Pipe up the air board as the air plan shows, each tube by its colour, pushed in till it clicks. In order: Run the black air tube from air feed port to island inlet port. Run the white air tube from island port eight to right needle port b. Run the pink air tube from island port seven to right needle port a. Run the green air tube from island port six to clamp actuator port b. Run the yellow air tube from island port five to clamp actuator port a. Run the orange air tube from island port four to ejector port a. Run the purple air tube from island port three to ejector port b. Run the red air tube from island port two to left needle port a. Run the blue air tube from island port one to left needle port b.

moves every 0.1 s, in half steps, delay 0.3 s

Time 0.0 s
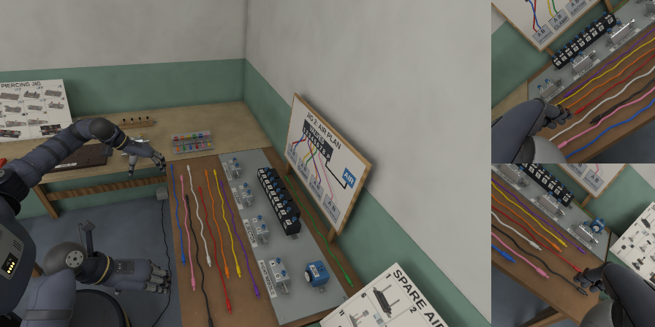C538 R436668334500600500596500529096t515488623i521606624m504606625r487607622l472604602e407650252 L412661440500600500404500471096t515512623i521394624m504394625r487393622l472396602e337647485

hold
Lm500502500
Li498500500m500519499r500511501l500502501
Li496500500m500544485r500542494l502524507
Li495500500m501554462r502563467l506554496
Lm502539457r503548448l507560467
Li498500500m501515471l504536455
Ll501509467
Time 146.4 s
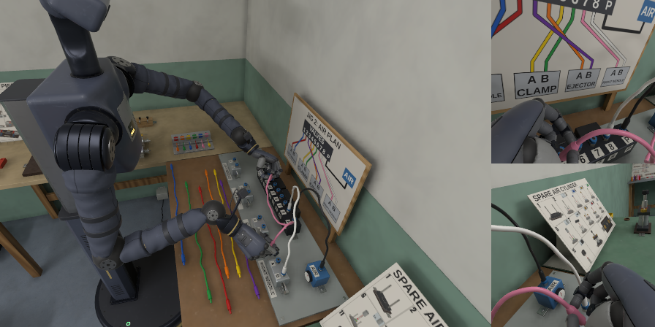C538 R527675369571565526540494408001t517535606i519556608m506545563r490543556l478542551e408668358 L533673442512566426401504488000t516464606i519444608m507455563r490457556l478458551e449621529

R519518493510514480500e512500495 L545504450477504502500
R512522495507508483500t502509496i501490494e505498489 L534514457485502502500
R502520499505504489500e501498488 L520524470491502502500
R498512499 L508520486496500501500
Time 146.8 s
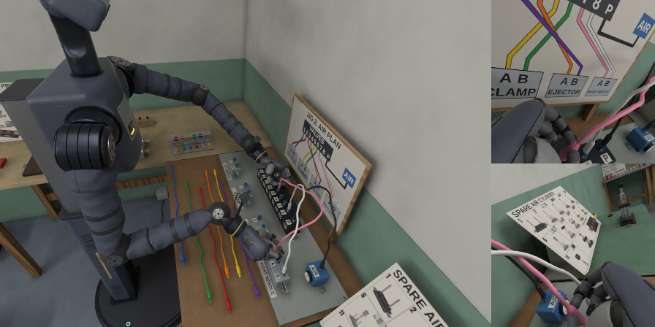C538 R532676367585550518522498402001t517535606i519556608m506545563r490543556l478542551e410668361 L541674432507550414400502492000t517464606i519444608m507455563r490457556l478458551e457619518

hold
hold
hold
R500500500
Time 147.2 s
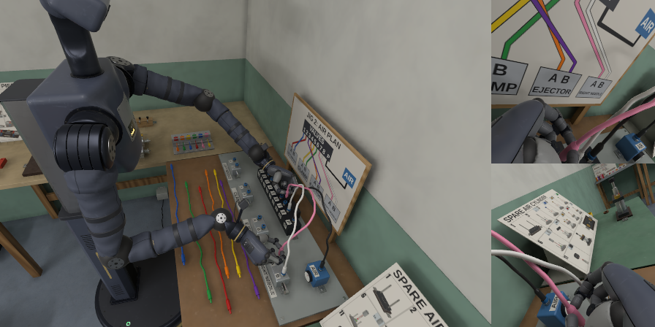C538 R534679366589542517518501402001t518534606i518556608m506545563r490543556l478542551e411668359 L546677424505542410400500494000t517464606i519444608m507455563r490457556l478458551e462620506

hold
hold
hold
L499508498
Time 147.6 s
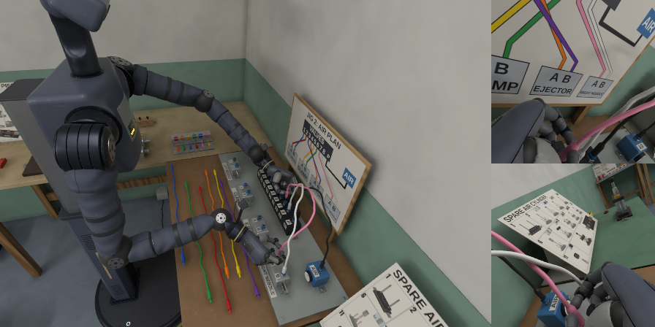C538 R534679366589542517518500402001t518534606i518556608m506545563r490543556l478542551e411668359 L546677425506543410400500494000t517464606i519444608m507455563r490457556l478458551e461620506

L500518494
L500520494
L501516498t505482490i505519486
L500514500
L499512502
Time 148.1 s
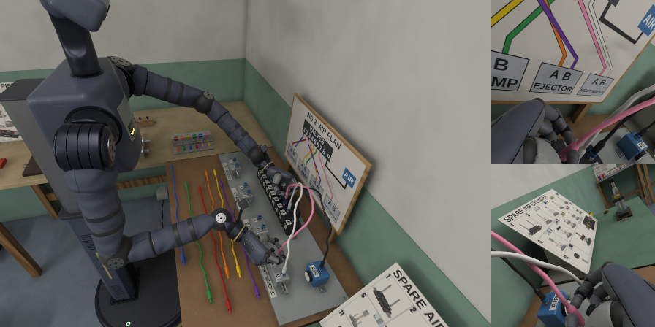C538 R534679366589542517518500402001t518534606i519556608m506545563r490543556l478542551e411668359 L546679424506542410400500494000t517464606i519444608m507455563r490457556l478458551e461621504

L499510502
L499510502
L498510501
L498514501
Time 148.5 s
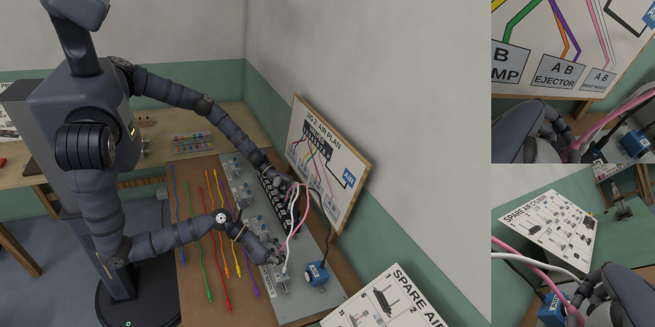C538 R534679366589542517518500402001t518534606i519556608m506545563r490543556l478542551e411668359 L546682424506543410400500494000t518465606i519444608m507455563r490457556l478458551e461623502

hold
L497510503
hold
hold
